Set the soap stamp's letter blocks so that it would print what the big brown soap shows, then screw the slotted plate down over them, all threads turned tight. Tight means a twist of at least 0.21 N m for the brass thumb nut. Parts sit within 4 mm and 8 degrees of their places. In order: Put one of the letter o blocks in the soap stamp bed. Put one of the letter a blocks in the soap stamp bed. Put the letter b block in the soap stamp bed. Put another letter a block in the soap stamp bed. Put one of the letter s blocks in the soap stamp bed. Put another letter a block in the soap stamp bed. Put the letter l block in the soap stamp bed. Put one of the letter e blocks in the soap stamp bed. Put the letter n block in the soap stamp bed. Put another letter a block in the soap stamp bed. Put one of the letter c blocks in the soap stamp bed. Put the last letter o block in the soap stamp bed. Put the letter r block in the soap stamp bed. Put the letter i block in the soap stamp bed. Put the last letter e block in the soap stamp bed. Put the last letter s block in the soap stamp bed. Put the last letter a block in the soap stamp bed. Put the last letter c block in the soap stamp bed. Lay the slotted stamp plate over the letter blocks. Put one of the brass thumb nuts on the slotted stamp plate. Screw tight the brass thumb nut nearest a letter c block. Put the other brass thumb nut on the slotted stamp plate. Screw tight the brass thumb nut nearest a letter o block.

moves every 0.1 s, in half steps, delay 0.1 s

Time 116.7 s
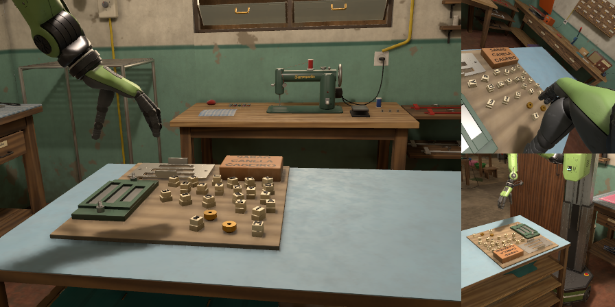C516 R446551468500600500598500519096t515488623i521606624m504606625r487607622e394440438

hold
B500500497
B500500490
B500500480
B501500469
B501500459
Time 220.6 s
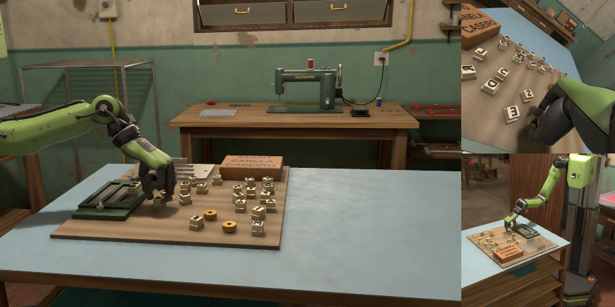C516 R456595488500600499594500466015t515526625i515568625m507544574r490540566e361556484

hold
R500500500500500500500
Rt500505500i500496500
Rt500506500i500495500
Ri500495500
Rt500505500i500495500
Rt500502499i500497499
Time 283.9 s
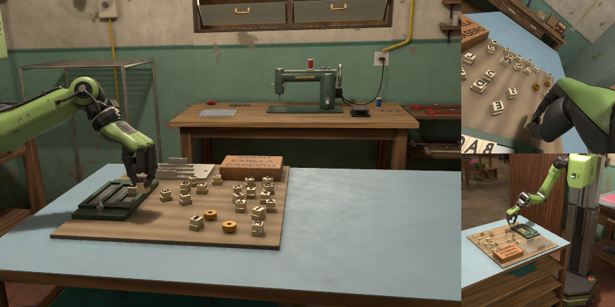C516 R445582487507600494595492469007t515532625i516563625m507544571r490541563e347556476

R460510542498476492500
R479508523500488496500
hold
hold
hold
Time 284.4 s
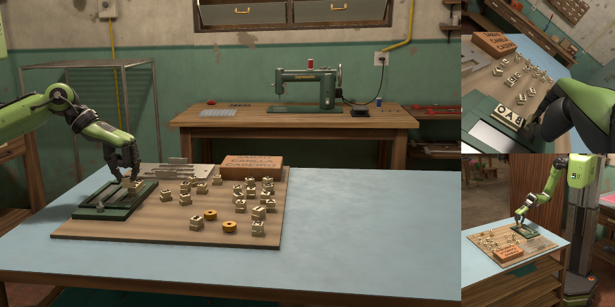C516 R437583494513599494598486484007t515532625i516563625m507544571r490541563e339557477

hold
hold
R500512500502502500500
R500522498506504498500
R500526498
R500522500504500500500
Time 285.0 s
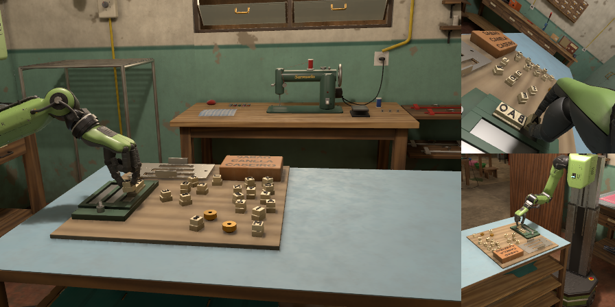C516 R438587493514599497597486482007t515532625i516563625m507544571r490541563e338557477

R500520502502500500500
R500514502
R496508502502500500500
R494504502
R498504504498500506500
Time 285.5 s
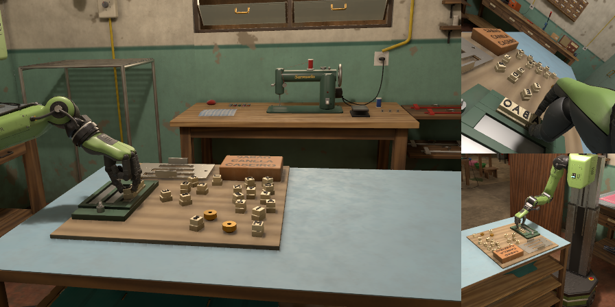C516 R437590494514599499597486482007t515532625i516564625m507544571r490541563e336557478

R504504504495500512500
R508506504495500516500
R508504504495500516500
R504502502497500512500
hold
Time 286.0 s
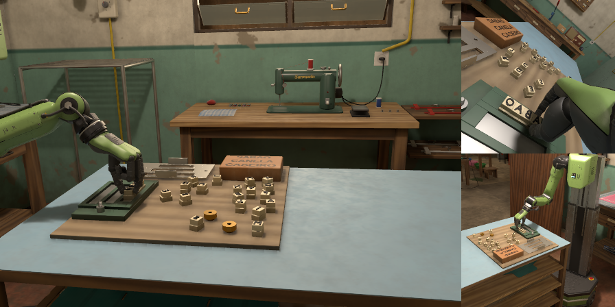C516 R438591494502600494598497482007t515532624i516564626m507544571r490541563e343559482

hold
Rt501502499i500497499
Rt500501500i500499500
Rt500499500i500501500
Rt500498500i500502500
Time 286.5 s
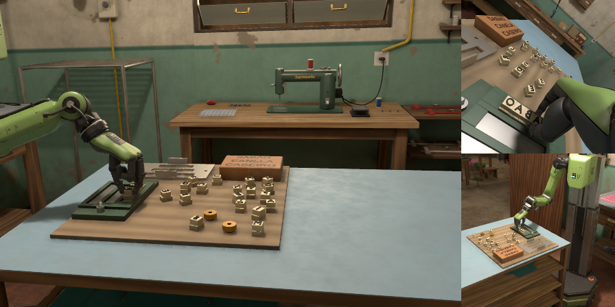C516 R438591495502600494598497482008t515532625i515565626m507544571r490541563e343559482

Rt500497500i500503500
hold
Rt500497500i500501500m500500501r500500501
Ri500499500m500500502r500500502
Rr500500503
Rm500500502
hold
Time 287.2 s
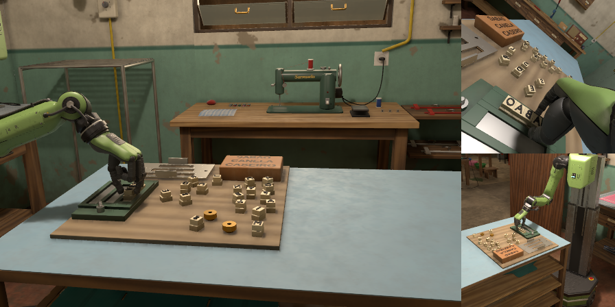C516 R438591495502600494598497482013t515527624i516566626m507544573r490541565e343559482

R500494500
R500488500
R500478500498500500500
R502472498
R517474487498504500500
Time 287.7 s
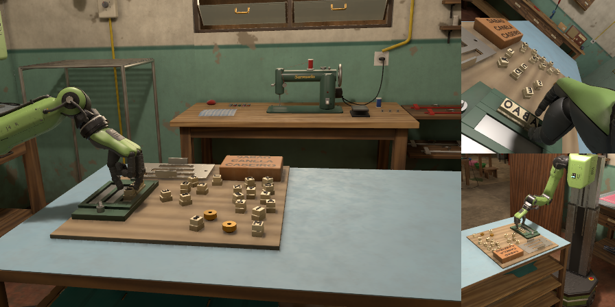C516 R438587494502600493598497482013t515527624i516566626m507544574r490541566e344558482

R535482472498510500500
R560492453496516502500
R577498436494518504500
R591500428494518504500
R594498421494516502500m500500501
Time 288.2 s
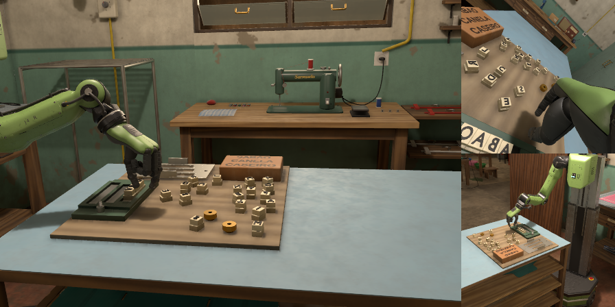C516 R454585481498599490595499469013t515527624i516566626m507544574r490541566e361554479

R596498419492512502500
R592498420492508504500
R585500428494506504500
R571502439496502502500
R548516458496498500500
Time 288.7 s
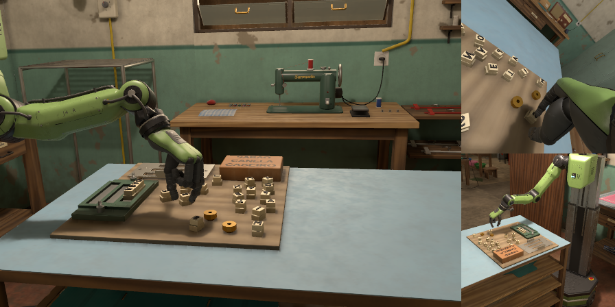C516 R478585462493599485592501462013t515527624i516566626m507544574r490541566e384543479

R523528477498496498500
R508522490498496498500
hold
R500500500
hold
R498502500502502500500t500498500i499502500
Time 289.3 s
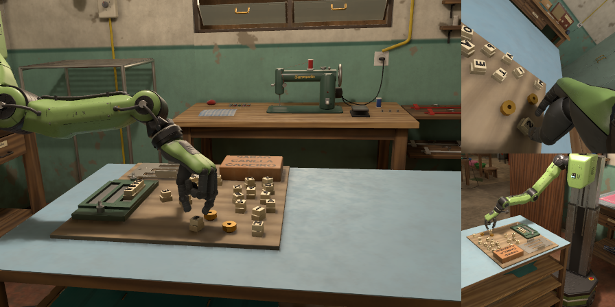C516 R481589459494598484593500464013t515527624i516566626m507544574r490541566e387541479

R498510498510518496500
R498518496518530491500
R500524496514522493500
R500526498506508498500
R500516500
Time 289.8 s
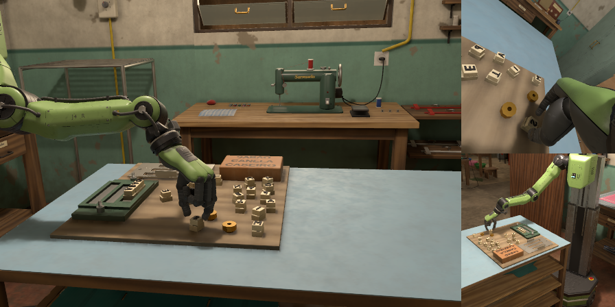C516 R481594459496600494587500450016t514526624i515568626m507544575r490541566e387541479

hold
hold
hold
Rt501505500i501494500
Rt501506500
Ri500493500
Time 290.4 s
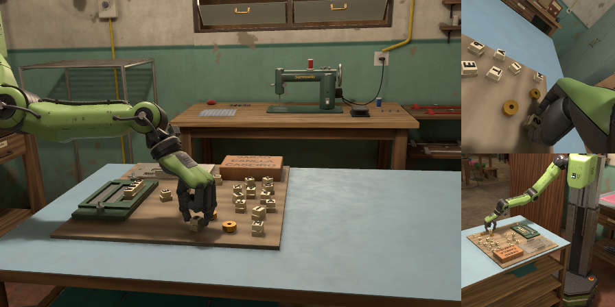C516 R481595459496600494587500450012t515528624i515565626m507544575r490541566e387541479

Rt500504500i500494500
Rt500502499i500496499m500500499
Rm500500498r500500499
Rm500500497r500500498
Rt500503499r500500497
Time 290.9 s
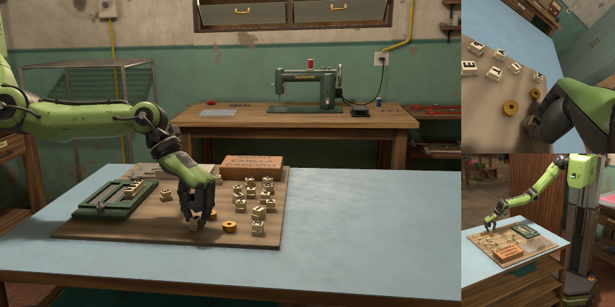C516 R481595459496600494587500450009t515529624i515561626m507544572r490541564e387541479

Rm500500498
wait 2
R498500498510518494500
R498502496521536485500
R496502496525544481500
R494502496525542477500
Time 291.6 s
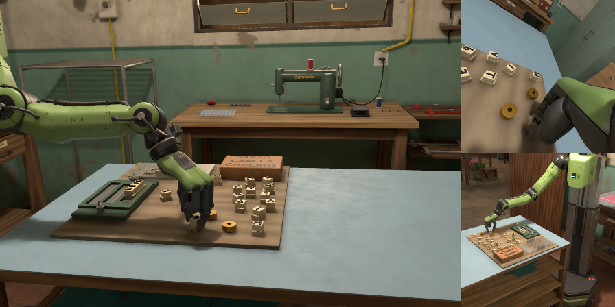C516 R481595459503600503577500436008t515529624i515561626m507544571r490541563e385542478

R494504496525540473500
R494504498523536473500
R496502498515522483500
R498502498506508494500
hold
